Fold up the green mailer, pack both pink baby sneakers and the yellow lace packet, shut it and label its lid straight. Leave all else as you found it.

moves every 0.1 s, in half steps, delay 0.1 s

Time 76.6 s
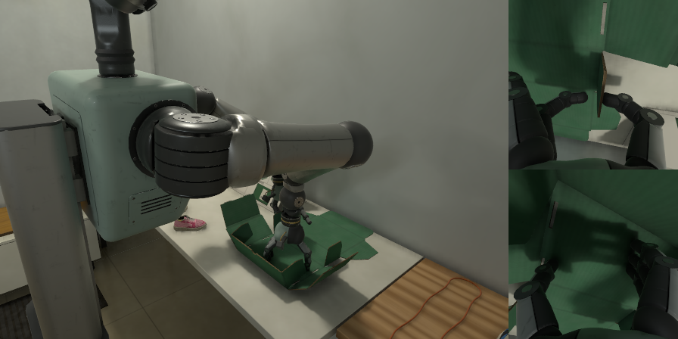C521 R530663478499600501406499535108t500436644i523563646m500562646r477561646e549547421 L533656533516599495438514577016t500520629i523399631m500486630r477399630e457548531

Lt500496500m500505500
Lt500496500m500505500
Lt500495500m500505500
Lm500505500
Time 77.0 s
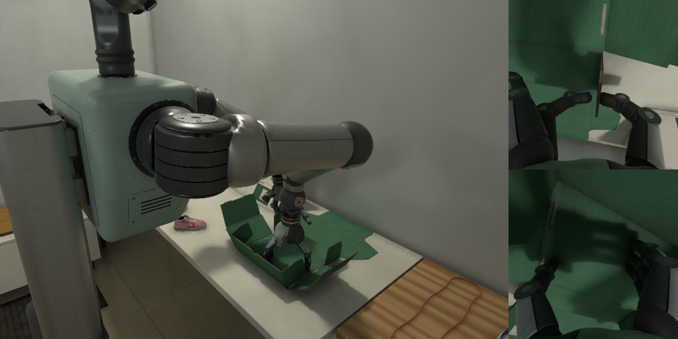C521 R530663478499600501406499535108t500436644i523563646m500562646r477561646e549547421 L533656533516599495438514577006t500516629i523399631m500492630r477399630e457548531

Lt500495499m500504500
L498498498t500495499
L485488488498500500500t500500499m500501500
L475478478t500495496i500501500m500509494r500501500
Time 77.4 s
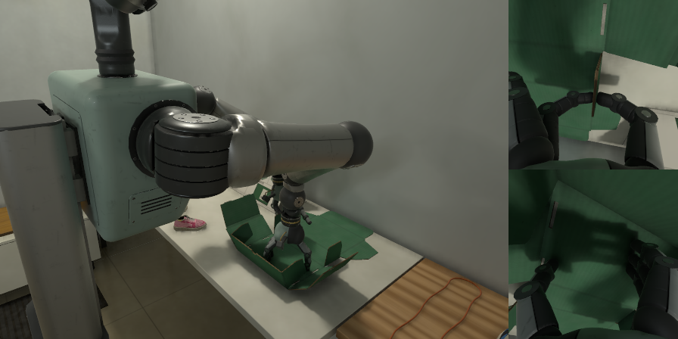C521 R530663478499600501406499535108t500436644i523563646m500562646r477561646e549547421 L532655532516599494438514577001t500513629i523399631m500494631r477399630e455547532

L469478476t500490493i500503502m500517487r500503502e479480521
L469484476500500502500t500486490i500506505m500522481r500506505
L471490474i500505504m500521483r500505504
L472494472498500502500t500485490i500504503m500521483r500504503
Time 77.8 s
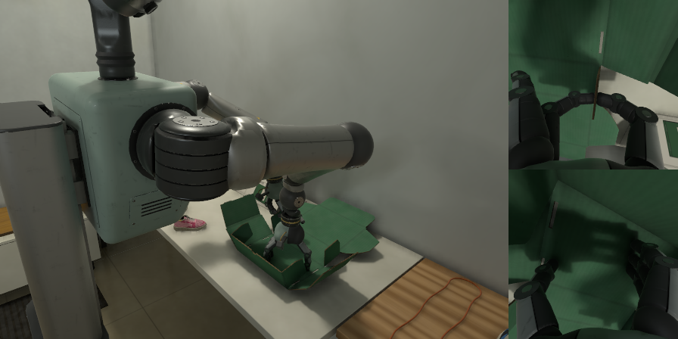C521 R530663478499600501406499535108t500436644i523563646m500562646r477561646e549547420 L526652527515599495438514577000t500512628i523406637m500497630r477406637e450543536

L468498469i500504502r500504503
L468504471498500502500i500503502
L468510471497500504500
L468514471
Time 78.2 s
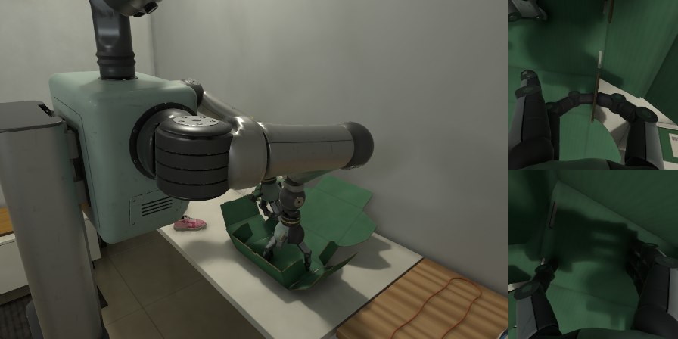C521 R530663478499600501406499535108t500436644i523563646m500562646r477561646e549547420 L519652522515599494438514577000t500512628i523413641m500497630r477410639e446543539

L468520471
L471524474498500502500
L475526478
L480526481
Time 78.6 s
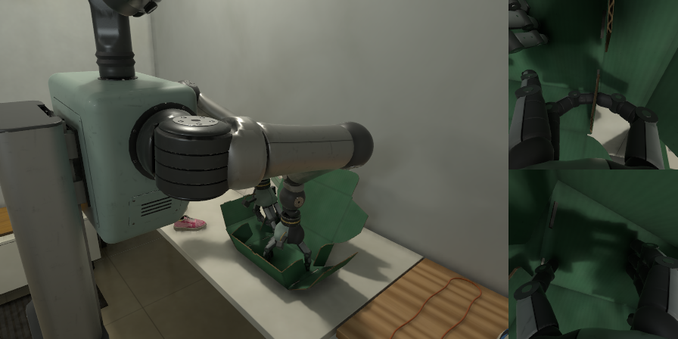C521 R529663478499600501406499535108t500436644i523563646m500562646r477561646e549547420 L514655517514599493438514577000t500512628i523413641m500497630r477410639e443545540

L487518488498500502500e506506497
hold
L498506498
hold
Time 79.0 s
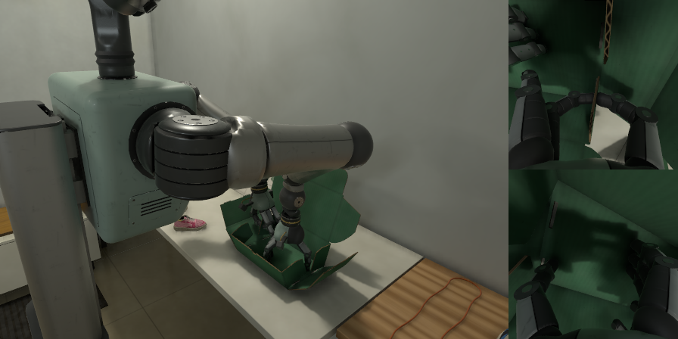C521 R529663478499600501406499535108t500436644i523563646m500562646r477561646e549547421 L512657516514599493438514577000t500512628i523413641m500496630r477410639e443545540

hold
L495514495
L493520493
L493522493
L497518495
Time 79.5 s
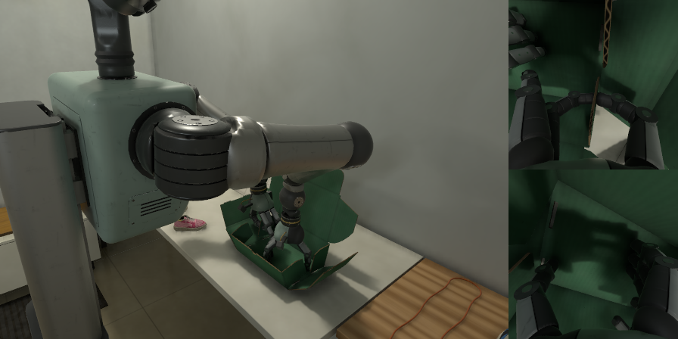C521 R529663478499600501406499535108t500436644i523563646m500562646r477561646e549547421 L512658515514599493438514577000t500512628i523413641m500496630r477410639e443547540

L498514498
hold
hold
hold
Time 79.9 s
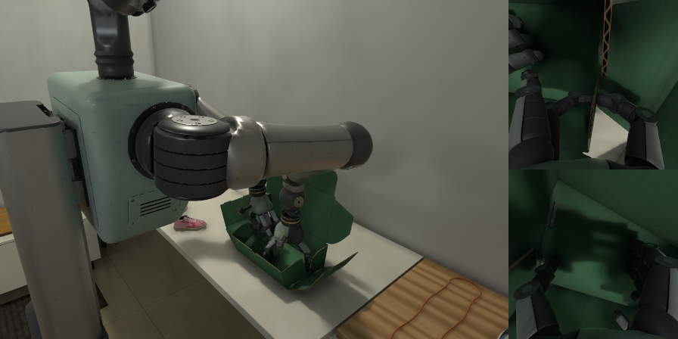C521 R529663478499600501406499535108t500436644i523563646m500562646r477561646e549547421 L511660515514599493438514577000t500512628i523413641m500496630r477410639e443547540

R497468492t500513502i500494502m500494502r500492501
R497410492t500521502i500489502m500489502r500488501e514436486
R502376500t500522501i500489502m500489502r500488501e516418484
R501384494500506500500i500491501m500491501e515426478
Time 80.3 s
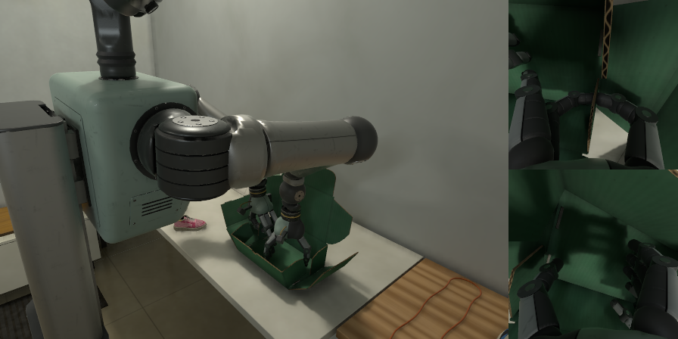C521 R530651477500600501406500535088t500449646i523556648m500555648r477552647e552537418 L512660515513599493438514577000t500512628i523413641m500496630r477410639e443547540

R504410482499522506500t500487499i500504499m500505499r500507500
R514432470499538510500t500483498r500510499
R520452456498552514500
R518470460500546512500m500503499
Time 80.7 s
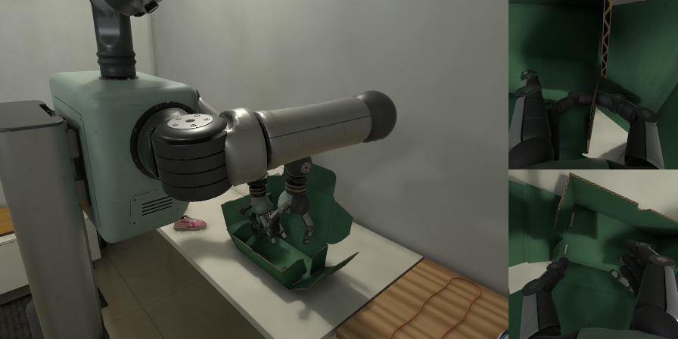C521 R532633473496600501415496553093t500445646i523556647m500556648r477555648e558529407 L511660515514599493438514577000t500512628i523413641m500496630r477410639e443547540

R509488479
R501498496
hold
R498498500500500500500 L498498500500500500500
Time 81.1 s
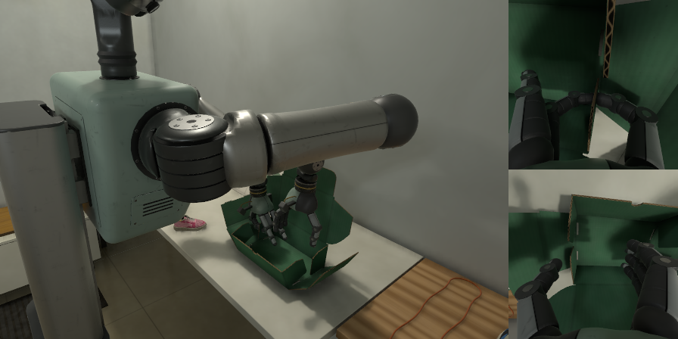C521 R533630469492600502425492565099t500441645i523557647m500558647r477558647e559529403 L512660515513599493438514577000t500512628i523413641m500496630r477410639e443547540

hold
hold
hold
hold
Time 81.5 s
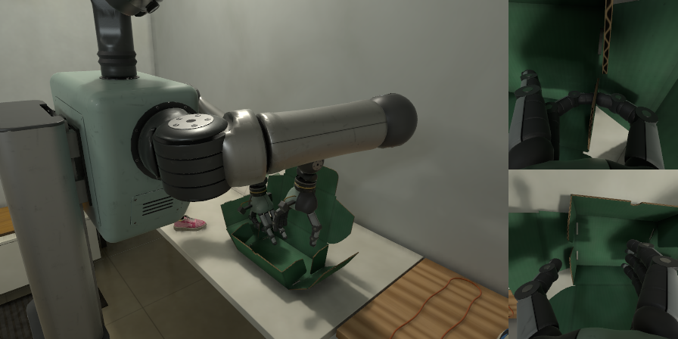C521 R534630469492600502425492566099t500441645i523558647m500558647r477558647e559529402 L512659515513599493438514577000t500512628i523413641m500496630r477410639e443547540

R509482475499534508500 L494512499498500500500
R523464451498566514500 L492518499
R529462437500572516500
R527470435504562517500 L500506500
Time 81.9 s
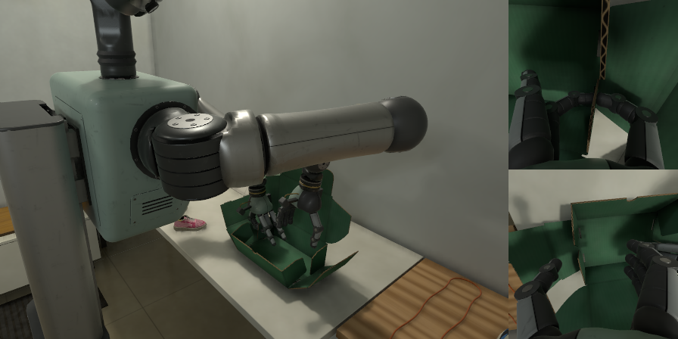C521 R537625463486599505450489586099t500441645i523558647m500558647r477558647e564530388 L511661515514599493438514577000t500512628i523413641m500496630r477410639e443548540

R528486429508558517500e515514377
R531500417512558518500e504522355 L498504502
R535516404516554516500e488534335
R537526392518554517500e465536324
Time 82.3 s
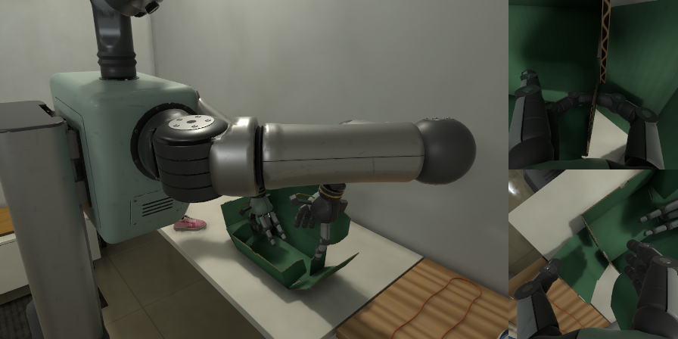C521 R543623446479596520493478597099t500441645i523558647m500558647r477558647e564535355 L511661515514599493438514577000t500512628i523413641m500496630r477410639e442548540

R537526390518554517500e447532329
R534524396518554517500e434524346
R531520409516548514500
R522514428513538512500
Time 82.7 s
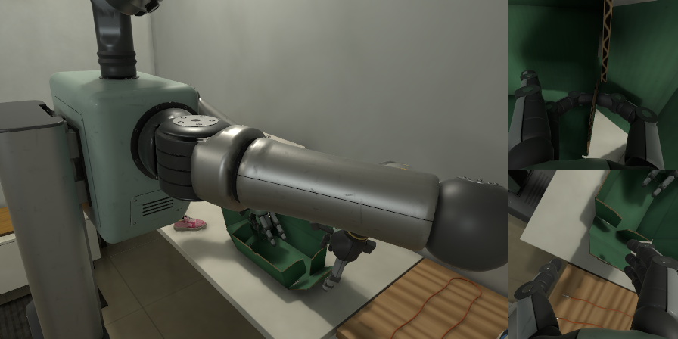C521 R551629424480589542535467587099t500441645i523558647m500558647r477558647e550540321 L511661514513599493438514577000t500512628i523413641m500496630r477410639e443548540

R512508459505522507500
R504502488
hold
R498498502500500500500
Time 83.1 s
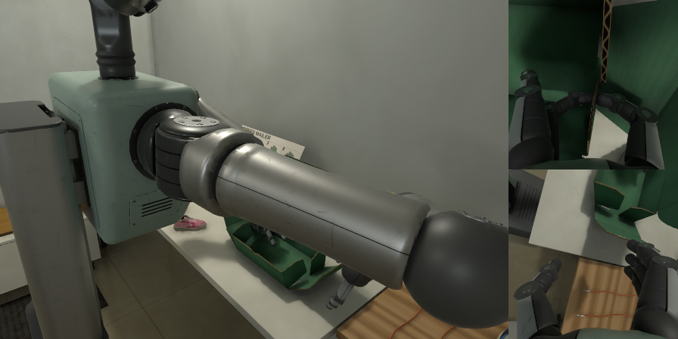C521 R554630416482586548548465580099t500441645i523558647m500558647r477558647e546540315 L511661514513599493438514577000t500512628i523413641m500496630r477410639e443548540

L498504502
R498506500
R500540500 L498502502
R500574498 L500502502
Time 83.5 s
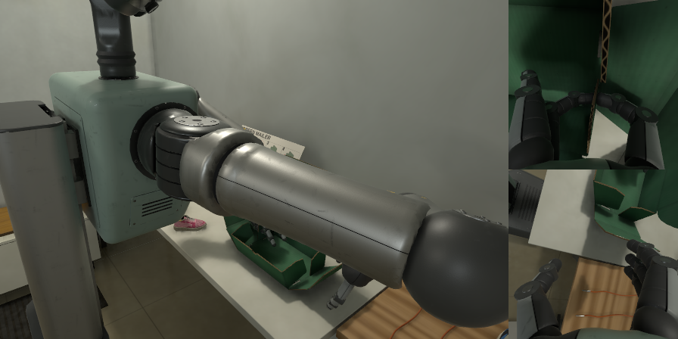C521 R554632416482586548549465580099t500441645i523558647m500558647r477558647e546541316 L511661514513599493438514577000t500512628i523413641m500496630r477410639e443548540

R501586494 L500500502
R498572498500500498500
R479526519
R460484541502502498500 L498502502498500500500
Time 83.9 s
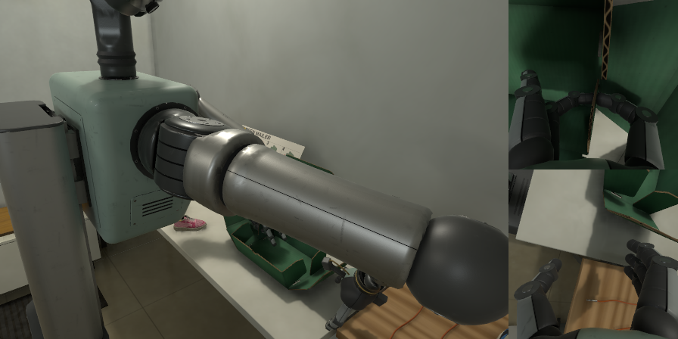C521 R554648416482586548549465580099t500441645i523558647m500558647r477558647e550545321 L511660515513599493438514577000t500512628i523413641m500496630r477410639e443548540

R453470550504502499500e513498520
R455476548e517498524
R458480545502502498500e517502526 L498504502
R460484543505502497500e513508522
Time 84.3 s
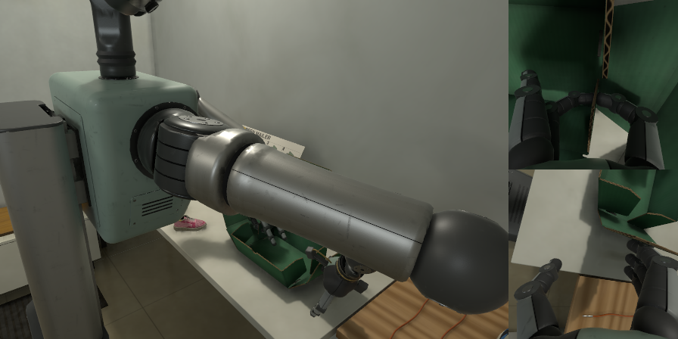C521 R545643427483585550549463579099t500441645i523558647m500558647r477558647e552545325 L511660515513599492438514577000t500512628i523413641m500496630r477410639e443547540

R462486543517502496500e505510511
R462490545527502496500
R462494545529504496500i500501499
R464496545529504496500
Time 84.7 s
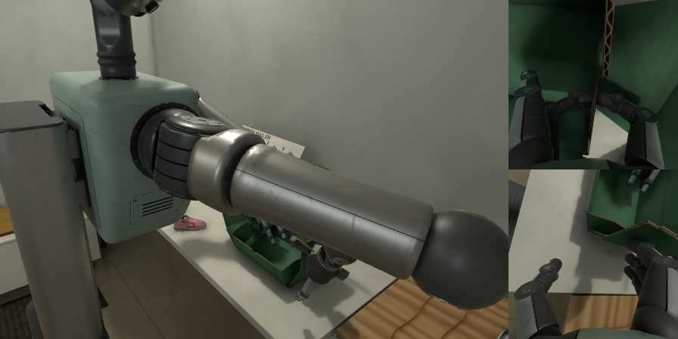C521 R537640437487578561549452572099t500441645i523558647m500558647r477558647e553548326 L511660515513599492438514577000t500512628i523413641m500496630r477410639e443548540

R466504546529502494500
R466512544529500494500
R466514544525500497500
R464512544520502499500
